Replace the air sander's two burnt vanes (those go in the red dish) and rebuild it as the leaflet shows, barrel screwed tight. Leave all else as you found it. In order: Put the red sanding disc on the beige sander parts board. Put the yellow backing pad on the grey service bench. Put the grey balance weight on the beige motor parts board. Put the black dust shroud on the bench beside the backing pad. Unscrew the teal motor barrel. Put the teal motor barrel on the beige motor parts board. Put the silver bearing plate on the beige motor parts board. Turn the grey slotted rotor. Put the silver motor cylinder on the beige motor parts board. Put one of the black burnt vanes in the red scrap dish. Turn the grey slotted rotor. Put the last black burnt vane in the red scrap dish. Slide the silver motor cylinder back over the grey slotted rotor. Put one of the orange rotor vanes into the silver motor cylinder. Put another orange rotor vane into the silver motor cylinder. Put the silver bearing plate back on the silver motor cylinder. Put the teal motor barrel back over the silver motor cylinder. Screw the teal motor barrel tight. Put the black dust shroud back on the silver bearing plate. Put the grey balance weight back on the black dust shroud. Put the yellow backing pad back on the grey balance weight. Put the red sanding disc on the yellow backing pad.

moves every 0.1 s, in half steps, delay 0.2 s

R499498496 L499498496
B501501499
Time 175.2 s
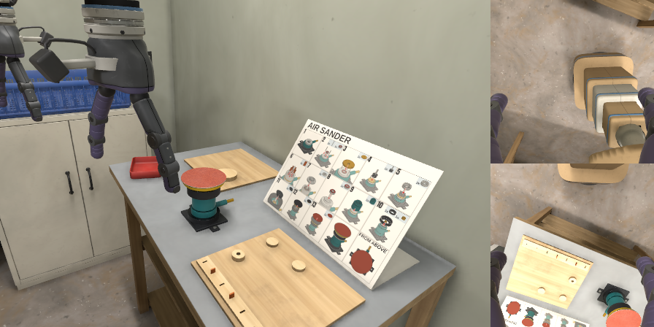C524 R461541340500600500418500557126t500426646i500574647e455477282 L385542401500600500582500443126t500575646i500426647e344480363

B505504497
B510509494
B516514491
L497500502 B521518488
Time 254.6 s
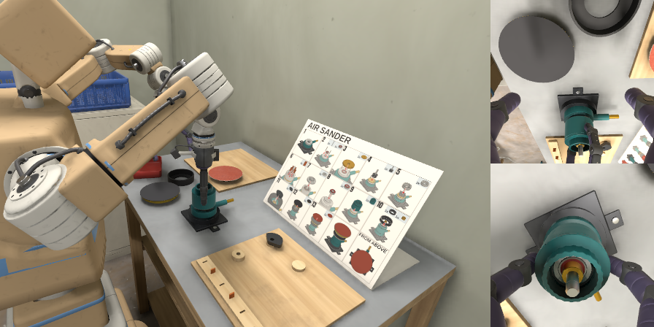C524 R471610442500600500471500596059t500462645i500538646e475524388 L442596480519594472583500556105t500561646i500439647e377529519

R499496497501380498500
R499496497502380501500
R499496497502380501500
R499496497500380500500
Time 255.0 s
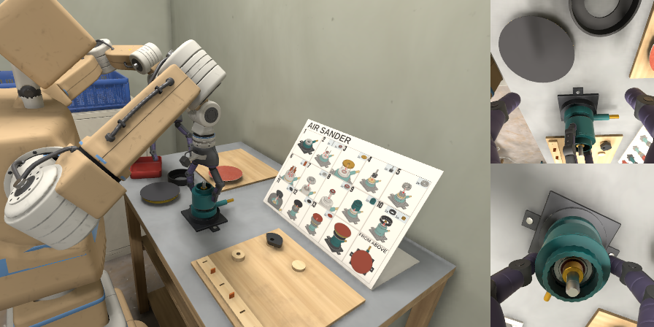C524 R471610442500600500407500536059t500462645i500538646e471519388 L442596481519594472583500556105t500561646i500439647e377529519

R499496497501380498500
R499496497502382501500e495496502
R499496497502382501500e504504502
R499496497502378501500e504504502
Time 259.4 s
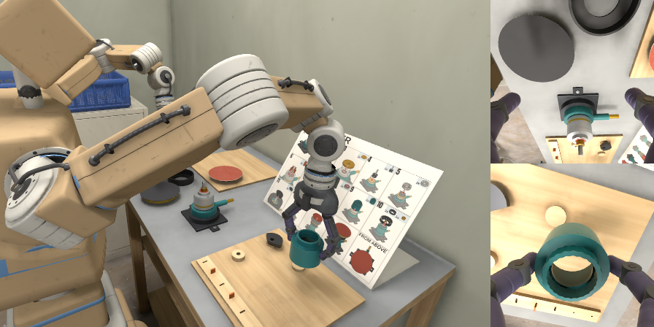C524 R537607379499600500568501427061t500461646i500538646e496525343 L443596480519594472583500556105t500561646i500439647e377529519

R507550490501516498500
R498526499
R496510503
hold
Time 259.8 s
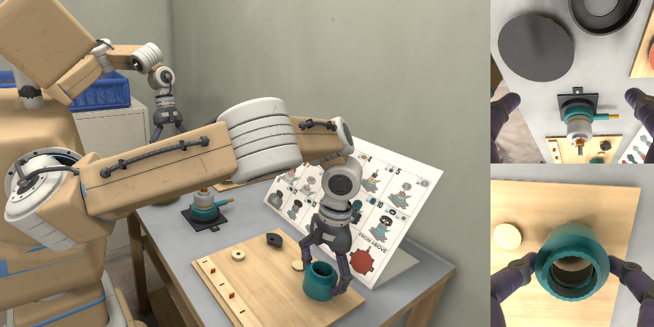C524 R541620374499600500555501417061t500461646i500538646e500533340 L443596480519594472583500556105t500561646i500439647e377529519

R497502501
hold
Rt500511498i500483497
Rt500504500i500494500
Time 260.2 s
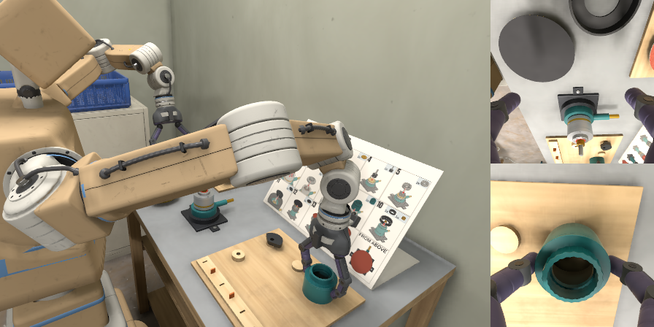C524 R541620375500600500555501417061t500461646i500539646e500533340 L443596480519594472583500556105t500561646i500439647e378529519

Rt500499500i500501500
Rt500497500i500503500
Rt500495500i500504500
Rt500492500i500507500
Rt500494500i500505500
Rt500497500i500503500
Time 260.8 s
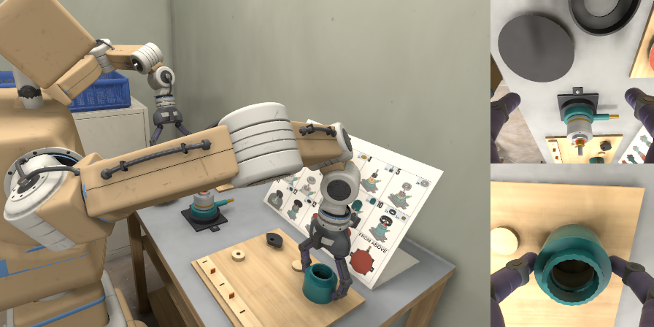C524 R541621375500600500555501417069t500457646i500543646e500534341 L443596480519594472583500556105t500561646i500439647e377529519

R496494500
R498476499
R497454501t500505500i500495500
R490430506i500493500
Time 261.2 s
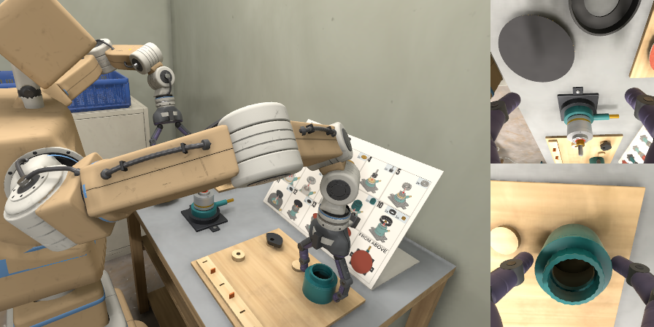C524 R541620375500600500556501417077t500453646i500547646e500533340 L443596480519594472583500556105t500561646i500439647e377529519

R481418515i500496500
R461424536t500505500i500493500
R439440556t500501500i500501500
R426456567t500499500i500501500e481468533 L498498499
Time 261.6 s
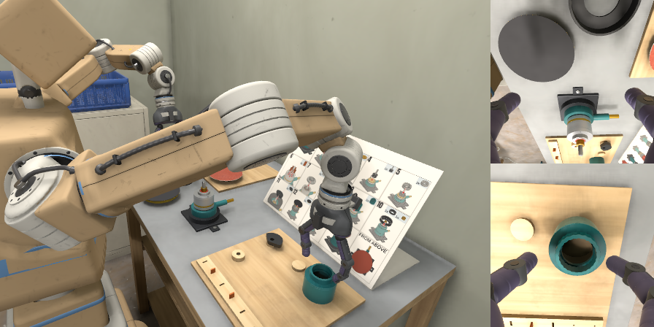C524 R537604379500600501556501417066t500458646i500541646e496524342 L443596480519594472583500556105t500561646i500439647e377529519

R424468571t500498500e480472537
R423474573
R423478573e479478543
R421484574e478480550
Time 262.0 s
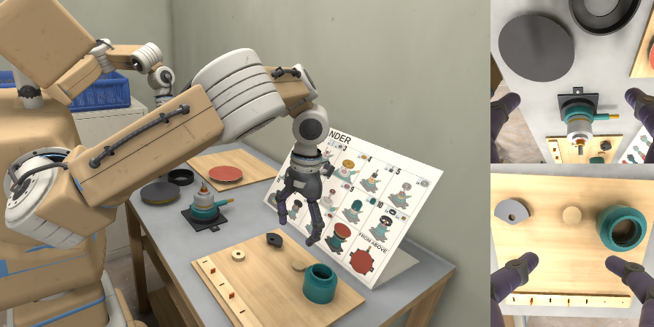C524 R524597392500600500556500417067t500458646i500542646e492518348 L443596480519594472583500556105t500561646i500439647e378529519

R422488572
R421490574
R421492574
R422494574e471494564
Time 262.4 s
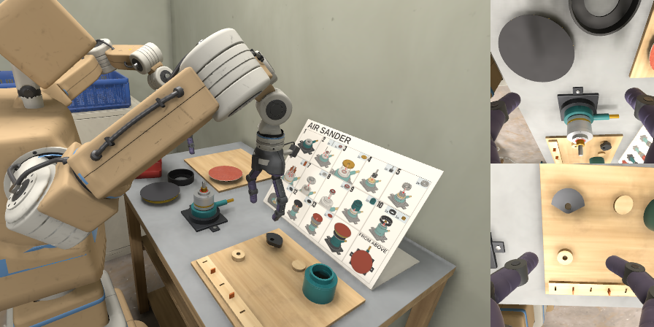C524 R507594408500600500556500417067t500458646i500542646e487514358 L443596480519594472583500556105t500561646i500439647e378529519

R422496574e461490565
R422498572
R423502570
R424508571
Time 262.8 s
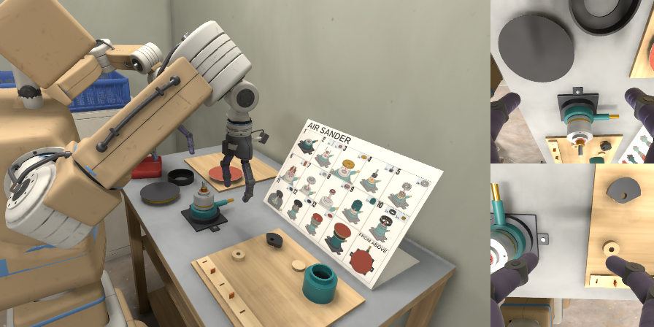C524 R490593424500600500555500417067t500458646i500542646e479513371 L443596480519594472583500556105t500561646i500439647e378529519

R429512567
R447516549
R463526532
R484542514
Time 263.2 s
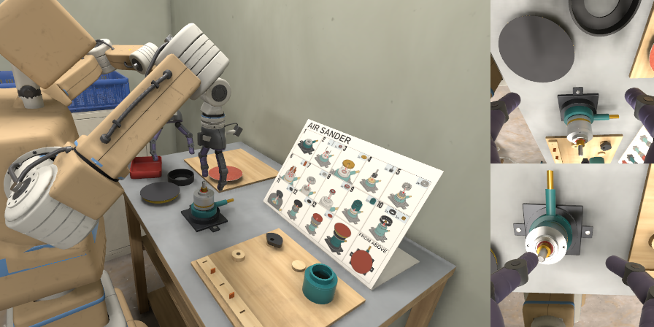C524 R474596439500600500556500417067t500458646i500542646e471516384 L443596480519594472583500556105t500561646i500439647e378529519

R496554500
R500548496
R499534497
R499516497
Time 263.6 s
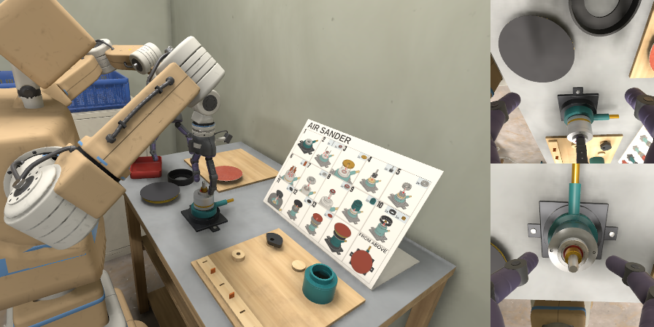C524 R471605442500600500556500417067t500458646i500542646e474521388 L443596480519594472583500556105t500561646i500439647e378529519

R499504497
hold
hold
R500496496
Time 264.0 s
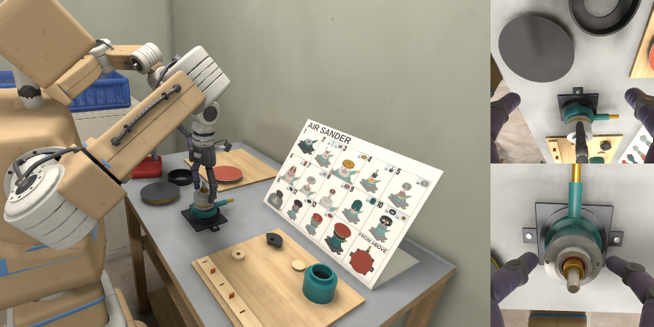C524 R471609442500600500556500417067t500458646i500542646e474523388 L443596480519594472583500556105t500561646i500439647e378529519

R500494496t500505500i500495500
hold
Rt500505500i500495500
Rt500505500i500495500
Rt500505500i500495500
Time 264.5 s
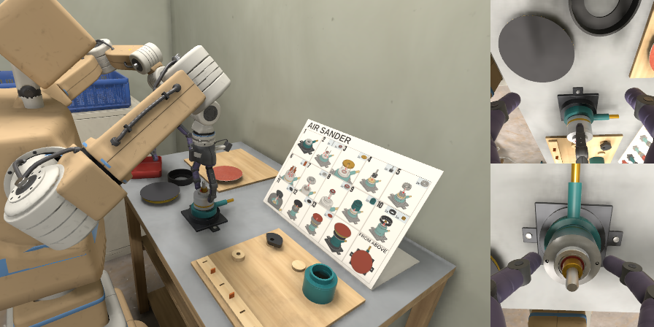C524 R471608442500600500556500417059t500462646i500538646e474522388 L443596480519594472583500556105t500561646i500439647e378529519

Rt500505500i500495500
Rt500502500i500498500
Rt500505499i500491499
Rt500510498i500485497
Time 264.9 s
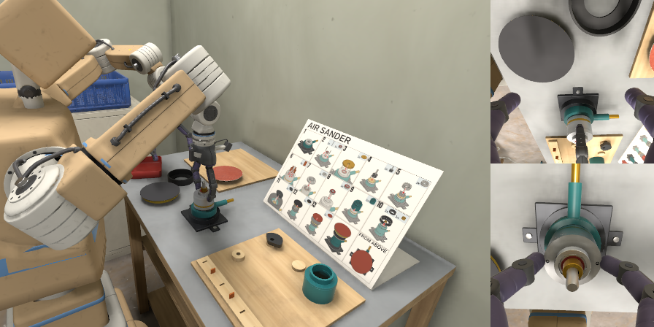C524 R471608442500600500556500417054t500465646i500535647e474522388 L443596480519594472583500556105t500561646i500439647e378529519

Rt500512497i500482496
R499496497t500513497i500482496
R499486497
R500470496t500512498
R500452496
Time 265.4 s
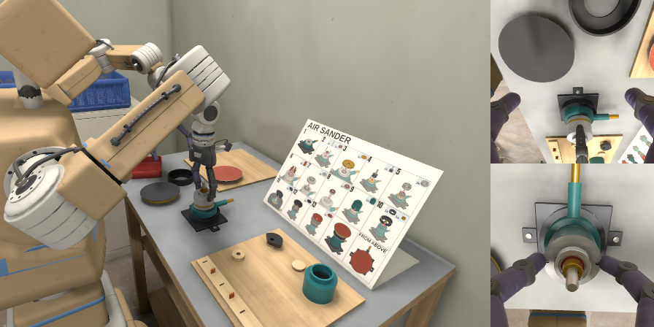C524 R471608442500600500556500417051t500466646i500534646e474522388 L443596480519594472583500556105t500561646i500439647e378529519

R500438496
R502442492
R508454481
R524472454
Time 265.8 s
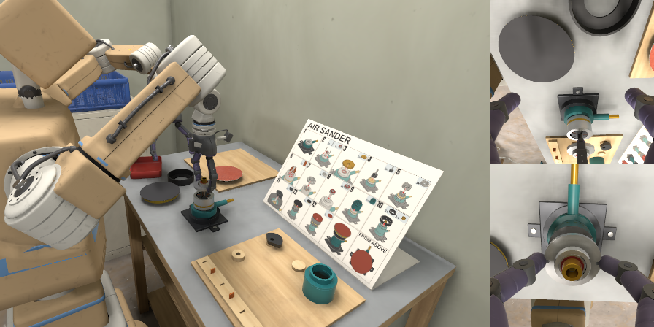C524 R472598442500600500556501417051t500466646i500534646e471516385 L443596480519594472583500556105t500561646i500439647e378529519

R540484428
R548496412
R551506407
R551516407
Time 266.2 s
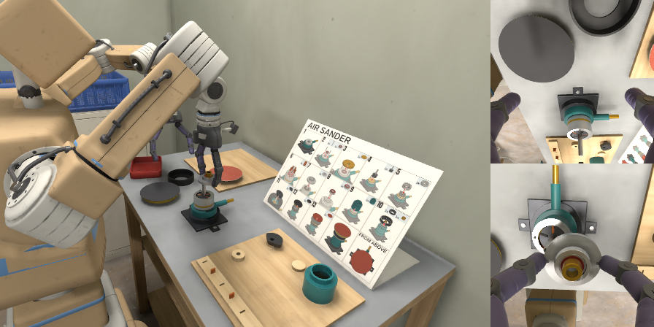C524 R480593429500600501556501417051t500466646i500534646e478513373 L443596480519594472583500556105t500561646i500439647e378529519

R549526411
R547538414
R544550421e533524441
R535564433
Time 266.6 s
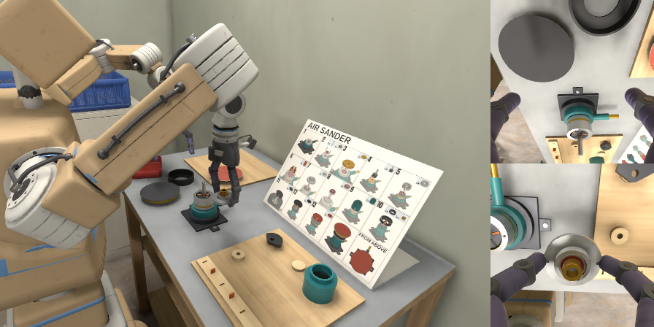C524 R490598412500600501556501417051t500466646i500534646e488516355 L443596480519594472583500556105t500561646i500439647e378529519

R529576445
R519576465
R508568481
R499548493
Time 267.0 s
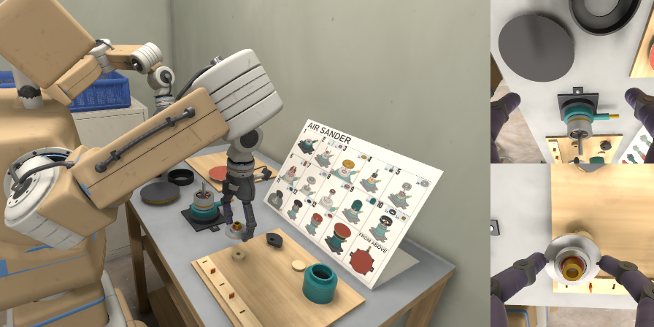C524 R497613399499600500556501417051t500466646i500534646e495524347 L443596480519594472583500556105t500561646i500439647e378529519

R497526496
R498510499
hold
hold
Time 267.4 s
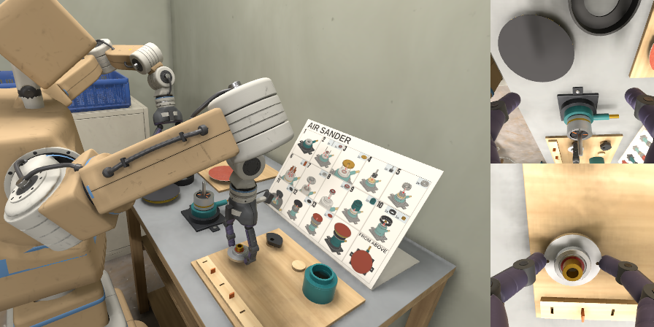C524 R498623397500600500556500417051t500466646i500534646e498528348 L443596480519594472583500556105t500561646i500439647e378529519

Rt500509498i500486497
Rt500503500i500495500
Rt500499500i500501500
Rt500497500i500503500
Rt500495500i500505500
Rt500492500i500507500
Rt500494500i500505500
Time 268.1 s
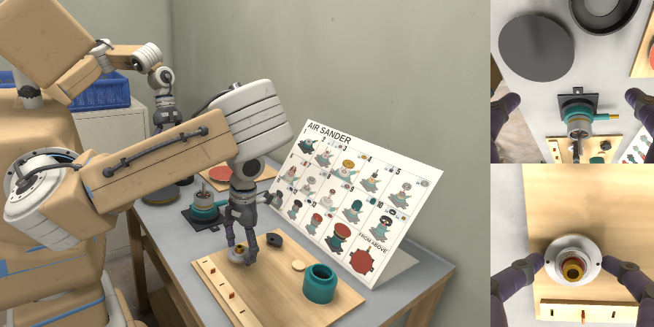C524 R498623398500600500556500417058t500463646i500537646e498528348 L443596480519594472583500556105t500561646i500439647e378529519

hold
R498494499
R498480499
R498460499t500506500i500494500
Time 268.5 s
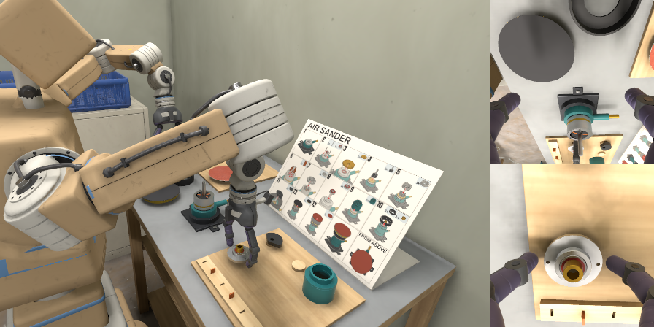C524 R498622398500600500556500417068t500457646i500542647e498528348 L443596480519594472583500556105t500561646i500439647e378529519

R496442500t500512500i500488500
R494436503t500512500i500488500
R491438513t500512500i500488500
R484442526t500512500i500488500e476466524
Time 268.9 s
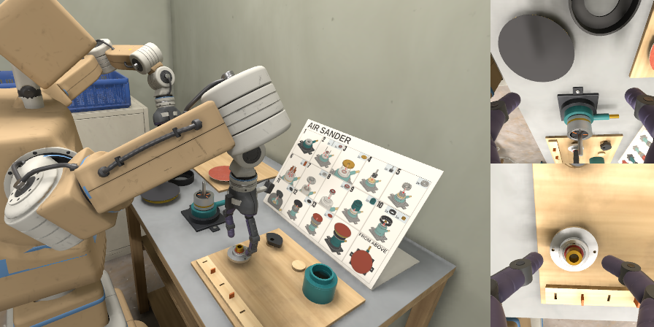C524 R498612398500600501555501417049t500467646i500533647e495522346 L443596480519594472583500556105t500561646i500439647e378529519

R478450534t500508500i500492500
R474458541t500504499i500494499
R471466546t500503500i500496500
R470470548t500504499i500496499
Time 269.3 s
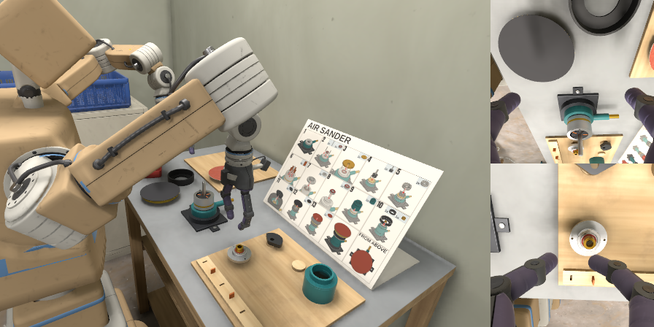C524 R494601405500600500556500417028t500478646i500523646e490516352 L443596480519594472583500556105t500561646i500439647e378529519

R467474550t500507498i500491497
R467480550t500501500i500498500
R466484552t500504499i500493498
R466486552t500499501i500501501
